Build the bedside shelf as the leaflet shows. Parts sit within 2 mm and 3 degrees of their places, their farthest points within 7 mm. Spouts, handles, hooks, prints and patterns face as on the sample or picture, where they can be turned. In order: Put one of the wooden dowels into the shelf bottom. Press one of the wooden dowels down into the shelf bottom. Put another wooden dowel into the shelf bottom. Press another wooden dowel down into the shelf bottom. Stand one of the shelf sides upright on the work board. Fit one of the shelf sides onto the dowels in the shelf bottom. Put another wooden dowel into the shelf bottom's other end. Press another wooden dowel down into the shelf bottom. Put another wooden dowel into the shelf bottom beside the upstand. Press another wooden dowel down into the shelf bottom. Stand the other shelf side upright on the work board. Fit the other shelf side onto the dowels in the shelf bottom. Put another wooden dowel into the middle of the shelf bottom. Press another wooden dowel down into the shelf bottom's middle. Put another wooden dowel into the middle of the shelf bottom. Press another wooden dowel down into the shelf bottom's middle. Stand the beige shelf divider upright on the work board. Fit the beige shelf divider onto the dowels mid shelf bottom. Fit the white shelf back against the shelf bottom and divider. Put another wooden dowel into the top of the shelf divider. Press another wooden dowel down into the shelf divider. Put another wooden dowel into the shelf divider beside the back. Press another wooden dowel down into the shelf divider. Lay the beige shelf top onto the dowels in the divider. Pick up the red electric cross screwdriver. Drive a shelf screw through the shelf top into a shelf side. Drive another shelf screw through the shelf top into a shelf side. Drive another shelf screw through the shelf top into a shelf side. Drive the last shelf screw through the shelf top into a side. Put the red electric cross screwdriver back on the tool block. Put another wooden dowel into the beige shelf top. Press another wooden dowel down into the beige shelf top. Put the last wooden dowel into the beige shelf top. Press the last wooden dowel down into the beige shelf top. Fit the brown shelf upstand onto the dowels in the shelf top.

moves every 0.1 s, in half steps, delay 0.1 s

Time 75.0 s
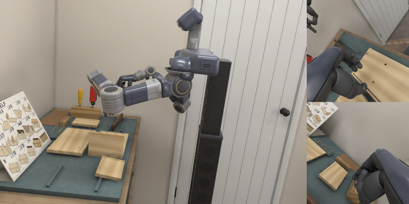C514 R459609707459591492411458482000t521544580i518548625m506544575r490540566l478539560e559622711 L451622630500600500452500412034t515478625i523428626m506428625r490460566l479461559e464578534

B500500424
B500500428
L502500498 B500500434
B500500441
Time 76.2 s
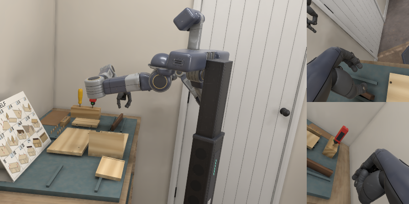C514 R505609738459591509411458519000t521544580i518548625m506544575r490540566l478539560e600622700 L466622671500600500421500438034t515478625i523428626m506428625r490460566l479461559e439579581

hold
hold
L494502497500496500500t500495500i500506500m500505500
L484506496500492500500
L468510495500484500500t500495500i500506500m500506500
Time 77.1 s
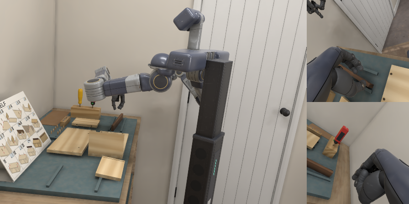C514 R504609738459591509411458519000t521544580i518548625m506544575r490540566l478539560e600622700 L456626669500600499433500425018t515469624i523437625m506435624r490460565l479461559e439581576

L427524491500462502500t499507502i501496501m500498502r500500502l500500501
L427524491502464502500
L427524491502464502500
L427524491500464500500
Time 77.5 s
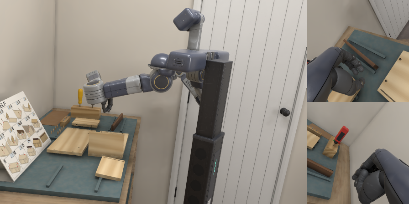C514 R504609738459591509411458519000t521544580i518548625m506544575r490540566l478539560e600622701 L439632668500600500456500410016t515468624i524437625m506437625r490460566l479461559e440582570

L428524493500464500500e503502494
L428524493500462502500e500498496
L429524491500462502500e500502498
L429524491500464500500e502506502
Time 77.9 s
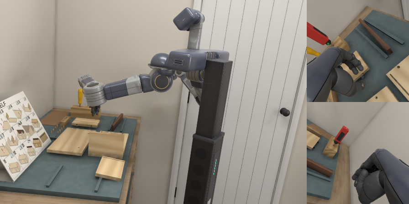C514 R504608738459591509411458519000t521544580i518548625m506544575r490540566l478539560e600622700 L423637666500600500483500401020t515471624i524436625m506436625r490460566l479461559e441583568

L429524491502464500500e502506504
L428524493502464502500e499504512
L429526491500464502500e498502516
L429524491500464502500
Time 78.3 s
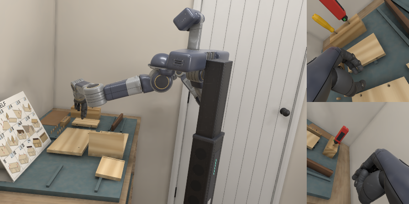C514 R504609738459591509411458519000t521544580i518548625m506544575r490540566l478539560e600622700 L407643664501600500511500401020t515471624i524436625m506436625r490460566l479461559e441585569

L428524493500464502500
L430526493500466502500
L437526492500468500500
L450526493500474500500
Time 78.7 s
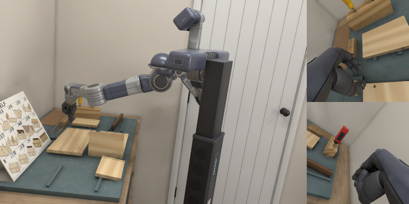C514 R504609738459591509411458519000t521544580i518548625m506544575r490540566l478539560e600622700 L391649663500600500537500407020t515471624i524436625m506436625r490460566l479461559e441585574

L466522497500482502500
L482516496500490502500
L494510497
L500506498
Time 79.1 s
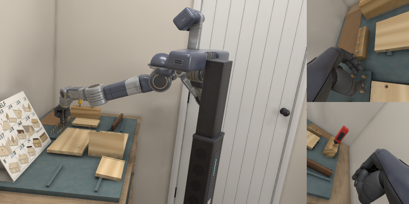C514 R504609738459591509411458519000t521544580i518548625m506544575r490540566l478539560e600622700 L382654662500600499550499414020t515471624i524436625m506436625r490460566l479461559e441587579

hold
L502498498
hold
L502500498500498500500t500496500i500504500m500504500
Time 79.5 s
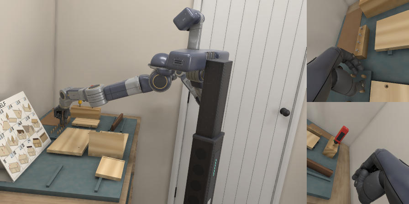C514 R504609738459591509411458519000t521544580i518548625m506544575r490540566l478539560e600622700 L382655662500600500550500414020t515471624i524436625m506436625r490460566l479461559e441587579

L502510498t500495500i500505500m500505500
L502518498t500495500i500505500m500505500
L500518498502500502500t500495500i500505500m500505500
L500512500t500496500i500505500m500505500
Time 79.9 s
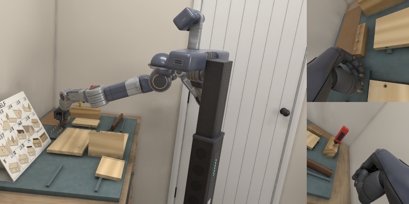C514 R504609738459591509411458519000t521544580i518548625m506544575r490540566l478539560e600622700 L382658662500600500551500414010t515466624i524441625m506441626r490460566l479461559e442589580

L502506498t500496500i500505500m500506500
Lt500496500i500506500m500506500e498494504
Lt500496500i500505500
Lt500499499i500501499m500501499
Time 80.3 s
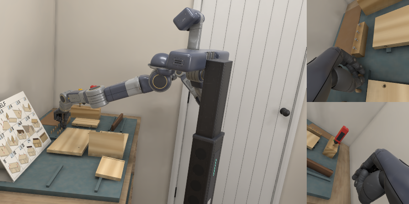C514 R504609738459591509411458519000t521544580i518548625m506544575r490540566l478539560e600622700 L382659662499600500551500414000t515462625i524446626m506447626r490460566l479461559e442589580

Lt500498499i499501499m500501499r500500499l500500499
Lr500500498
Ll500500498
Lr500499498
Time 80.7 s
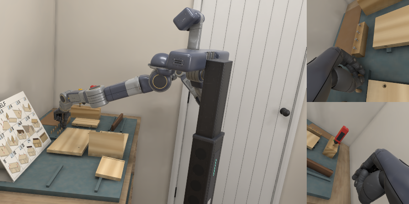C514 R504609738459591509411458519000t521544580i518548625m506544575r490540566l478539560e600622700 L382659662499600500551500414000t515462624i524446626m506448626r490460565l478461559e442589580

hold
hold
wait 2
L502498500
hold
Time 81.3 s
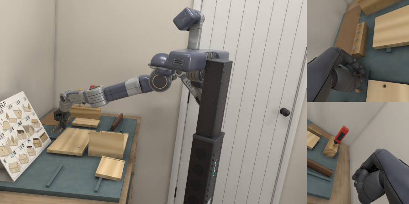C514 R504609738459591509411458519000t521544580i518548625m506544575r490540566l478539560e600622700 L382659662499600500551500414000t515462624i524446626m506448626r490459564l478461557e442589580

hold
hold
L502494498
L502490498
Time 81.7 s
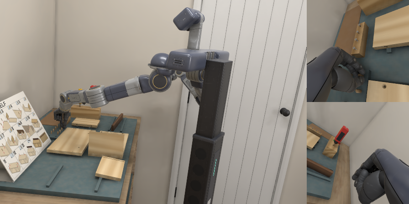C514 R504609738459591509411458519000t521544580i518548625m506544575r490540566l478539560e600622700 L382659662499600500551500414000t515462624i524446626m506448626r490459564l478461557e442589580

L502482498
L504474498
L510466497
L520462498
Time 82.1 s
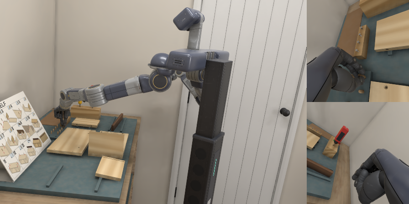C514 R504609738459591509411458519000t521544580i518548625m506544575r490540566l478539560e600622700 L382655662499600500551501414000t515462624i524446626m506448626r490459564l478461557e441587579

L548470499500504498500
L577482498500508500500e498488456
L599496498500510500500e503490452
L609502497500512500500e506496456
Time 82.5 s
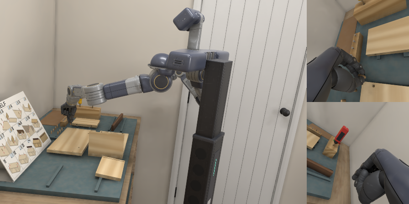C514 R504609738459591509411458519000t521544580i518548625m506544575r490540566l478539560e600622700 L394650662499600500548501412000t515462624i524446626m506448626r490459564l478461557e441584571

L613502497500512498500e508502463
L615504499500512498500e507504471
L613504499500512498500e506504479
L613504499500512500500
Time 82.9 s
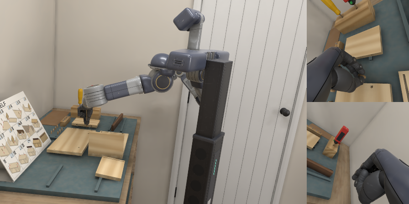C514 R504609738459591509411458519000t521544580i518548625m506544575r490540566l478539560e600622700 L419651662499600501540501408000t515462624i524446626m506448626r490459564l478461557e442584563

L613504497500512500500
L613504497500512498500
L613504497500512498500e510524501
L613504499500512500500e507524507
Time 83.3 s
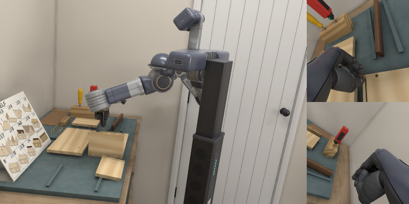C514 R504609738459591509411458519000t521544580i518548625m506544575r490540566l478539560e600622700 L443652662500600501531501405000t515462624i524446626m506448626r490459564l478461557e445588559

L609504499498512500500
L601504498498512500500
L574502499500508500500
L546502499500506500500
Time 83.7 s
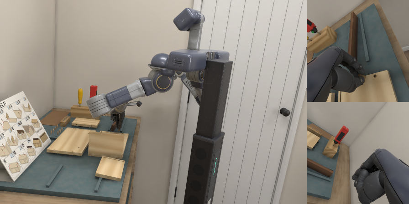C514 R504609738459591509411458519000t521544580i518548625m506544575r490540566l478539560e600622701 L465653662499600500523500403000t515462624i524446626m506448626r490459564l478461557e447594561

L522500496
hold
L500500498500500498500
hold
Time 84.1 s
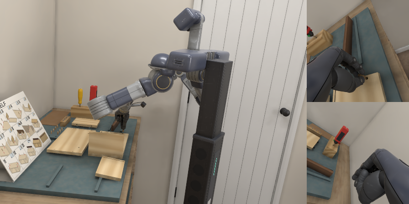C514 R504609738459591509411458519000t521544580i518548625m506544575r490540566l478539560e600622701 L470653662500600500521500402000t515462624i524446626m506448626r490459564l478461557e448597562

hold
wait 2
L500504498
L500508498
L500512498
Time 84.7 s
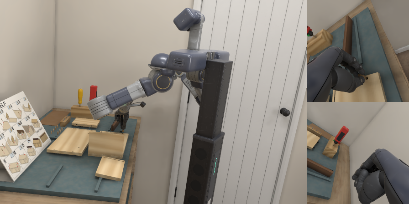C514 R504609738459591509411458519000t521544580i518548625m506544575r490540566l478539560e600622701 L469653662500600500521500402000t515462624i524446626m506448626r490459564l478461557e448597562

L502516498
L502514498
L500510498
hold
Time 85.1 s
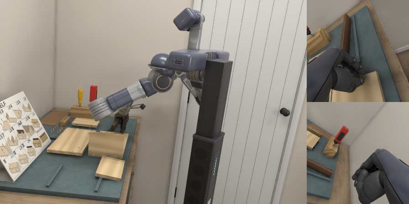C514 R504609738459591509411458519000t521544580i518548625m506544575r490540566l478539560e600622701 L469656662500600500521500402000t515462624i524446626m506448626r490459564l478461557e449598562

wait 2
Lm500500499
Lt500503500i500496500m500495500r500500501l501500501
Lt500507500i501491500m500490500r500500502l501500502
Lt500509500i501490500m500488501
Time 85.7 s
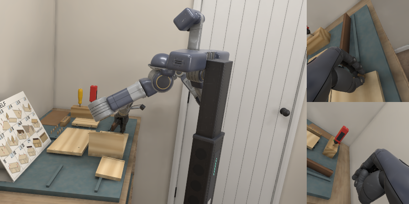C514 R504609738459591509411458519000t521544580i518548625m506544575r490540566l478539560e600622701 L469657662500600500521500402003t515463624i524445625m506446625r490459564l479461558e449598562

Li500492500m500492500
Lr500501501
Lt500501500i499499500
hold
hold
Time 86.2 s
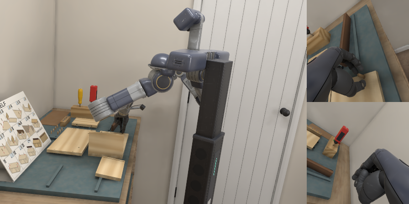C514 R504609738459591509411458519000t521544580i518548625m506544575r490540566l478539560e600622701 L469657662500600500521500402020t515471624i523436625m506436625r490460566l479461559e449598562

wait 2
L500496498
L500488498
L502478498
L501476492
L496480481e493480485
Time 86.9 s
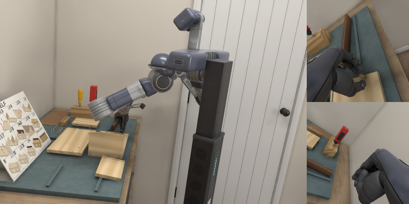C514 R504609738459591509411458519000t521544580i518548625m506544575r490540566l478539560e600622701 L469654662500600500521500402020t515471624i523436625m506436625r490460566l479461559e448598562

L494486479e496482481
L496494481e500488484
L497500486
hold
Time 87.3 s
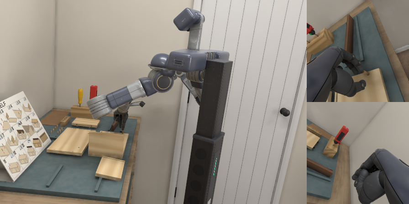C514 R504608738459591509411458519000t521544580i518548625m506544575r490540566l478539560e600622701 L468651659500600500521500402020t515471624i523436625m506436625r490460566l479461559e448594558

hold
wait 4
L500500498
hold
hold
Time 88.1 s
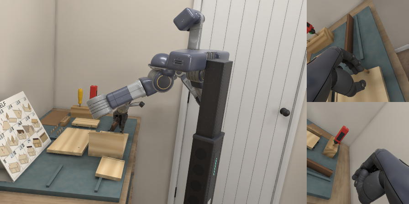C514 R504609738459591509411458519000t521544580i518548625m506544575r490540566l478539560e600622701 L468652658500600500521500402020t515471624i523436625m506436625r490460566l479461559e448594558

L500498498
L500500498
L500510500
L502520500
L502526498
L502530496
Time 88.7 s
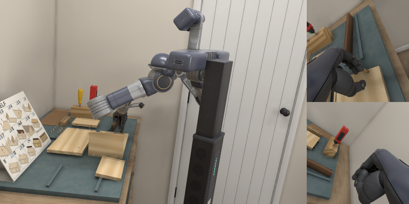C514 R504609738459591509411458519000t521544580i518548625m506544575r490540566l478539560e600622701 L467653659500600501521501402019t515471624i523437625m506436625r490460566l479461559e448595558

Li501497501
L503520492
L503522492i502495502
Li502494502
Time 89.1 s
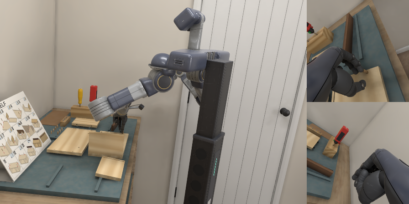C514 R505609738459591509411458519000t521544580i518548625m506544575r490540566l478539560e600622700 L467655659500600503521502402018t515471624i523439624m506436625r490460566l479461559e449596557

L503522492494500501500i502493503
hold
L505524492i502492503
Li502491503
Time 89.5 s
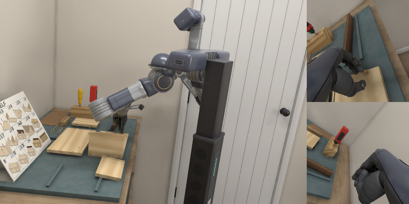C514 R505609738459591509411458519000t521544580i518548625m506544575r490540566l478539560e600622701 L467655659499600503522503402018t515471624i523440624m506436625r490460566l479461559e449597557

Li502490504
Li502489504
Li502488504
Li502487503
L500502500500500500500i502486503
L502510496496500500500
L502518496494500501500i501492501
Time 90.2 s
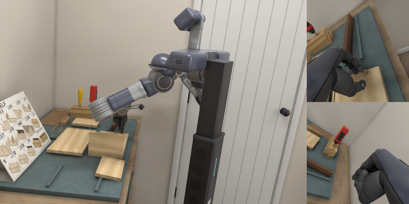C514 R505609738459591509411458519000t521544580i518548625m506544575r490540566l478539560e600622701 L467655659500600503522503402020t515471624i524435626m506436625r490460566l479461559e450597557

L503500494i499506498
L496478496498500500500i499509498
L478470498498496500500
L456474500498492500500i499504499
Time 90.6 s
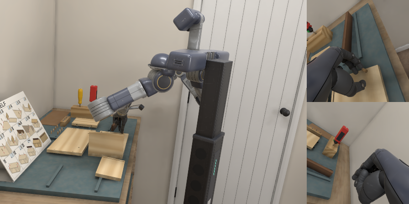C514 R504608738459591509411458519000t521544580i518548625m506544575r490540566l478539560e600622701 L467655658500600500522501402022t515471624i524432626m506436625r490460566l479461559e449596557

L430484501500488500500e486468495
L409492503500486500500
L395496502500484500500
L393498503500482500500
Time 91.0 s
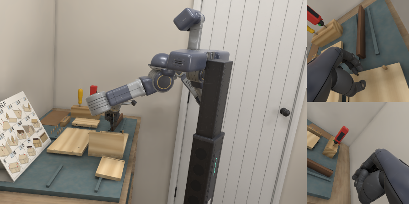C514 R504608738459591509411458519000t521544580i518548625m506544575r490540566l478539560e600622701 L453651659500600499530499405020t515471624i523436625m506436625r490460566l479461559e446590557

L393500503500482500500
L393500503500482500500e486478519
L391500503500482500500
L391500503498482500500
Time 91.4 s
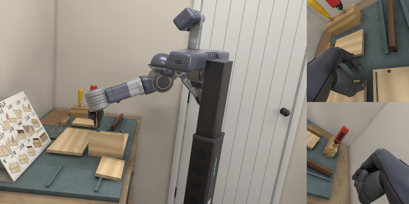C514 R504608738459591509411458519000t521544580i518548625m506544575r490540566l478539560e600622701 L429651660501600499542499409020t515471624i523436625m506436625r490460566l479461559e444586559

L393500503500482500500
L393500501500484502500e490494537
L393500501500484502500e489492545
L393498503500482502500
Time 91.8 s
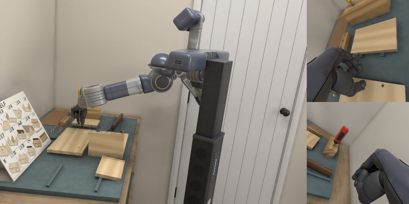C514 R504608738459591509411458519000t521544580i518548625m506544575r490540566l478539560e600622700 L405652660501600498554498416020t515471624i523436625m506436625r490460566l479461559e442584566

L395500504500482500500
L403504502498484500500
L421510502498486502500
L444512500500490502500
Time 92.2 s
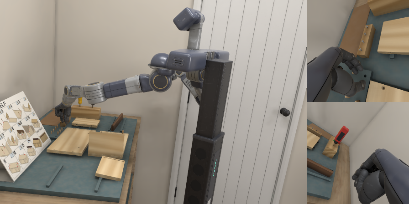C514 R504609738459591509411458519000t521544580i518548625m506544575r490540566l478539560e600622700 L382652661502600498564497423020t515471624i523436625m506436625r490460566l479461559e440584579

L470512497
L490510497500498502500
L500506498
hold
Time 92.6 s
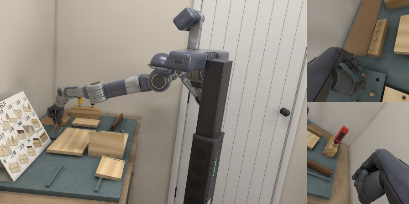C514 R504609738459591509411458519000t521544580i518548625m506544575r490540566l478539560e600622700 L373655661502600497567497426020t515471624i523436625m506436625r490460566l479461559e441585587

hold
hold
L502510500502500502500t500496500i500504500m500504500
L500520502504500502500
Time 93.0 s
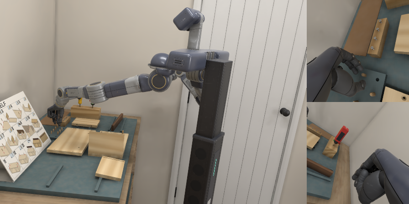C514 R504609738459591509411458519000t521544580i518548625m506544575r490540566l478539560e600622700 L373655661501600498567497426020t515471624i523436625m506436625r490460566l479461559e441585587

L500518502504500502500t500496500m500505500
L502512500504500502500t500496500i500504500m500505500
L504506500t500496500i500504500m500505500
Lt500496500i500504500m500505500
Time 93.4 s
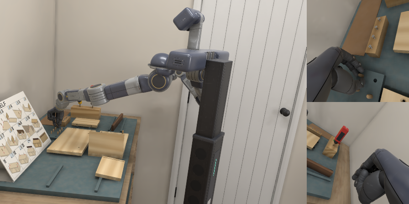C514 R504609738459591509411458519000t521544580i518548625m506544575r490540566l478539560e600622700 L373659662500600500567500426009t515466624i523441625m506442625r490460566l479461559e442588587

Lt500496500i500504500m500505500
Lt500496500i500504500m500505500
Lt500496500i500505500
Lt500499500i500501500m500501500
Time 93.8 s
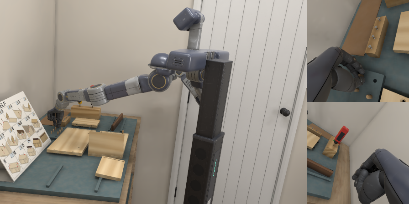C514 R504609738459591509411458519000t521544580i518548625m506544575r490540566l478539560e600622700 L373659662500600500567500426001t515462625i524445626m506447626r490460566l479461559e442588588

Lt500498499m500500499r500500499l500500499
Lr500500498
Lt500496499i500502499m500502499l500500498
Li500503499r500499498
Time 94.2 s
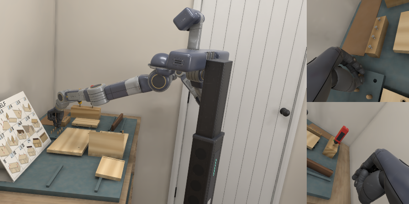C514 R504609738459591509411458519000t521544580i518548625m506544575r490540566l478539560e600622700 L373659662500600500567500426000t515461624i524445626m506447625r490460565l479461559e442588588

hold
hold
hold
L504498496
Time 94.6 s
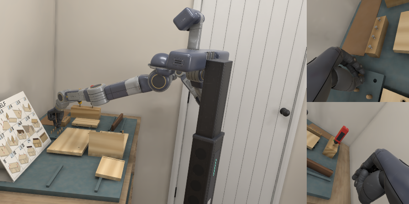C514 R504609738459591509411458519000t521544580i518548625m506544575r490540566l478539560e600622700 L373659662500600500567500426000t515461625i524446625m506449625r491459564l479461557e442588588

hold
L502498498
hold
hold
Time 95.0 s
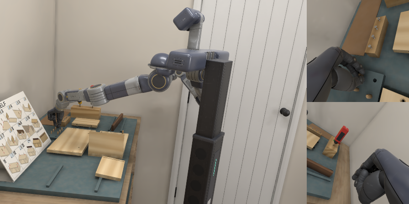C514 R504609738459591509411458519000t521544580i518548625m506544575r490540566l478539560e600622700 L373659662500600500567500426000t515461625i524446625m506449625r491459564l479461557e442588587

L502494498
L502490498
L502482496
L504474496e493482491
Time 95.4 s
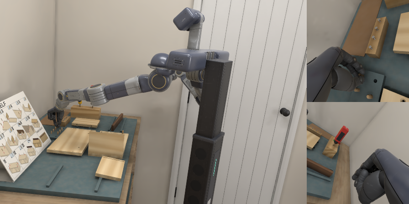C514 R504609738459591509411458519000t521544580i518548625m506544575r490540566l478539560e600622700 L373658662500600500567500426000t515461625i524446625m506449625r491459564l479461557e442588587

L510466497e489478485
L520464498500502500500e492480475
L544472498500506500500
L572482499500510500500
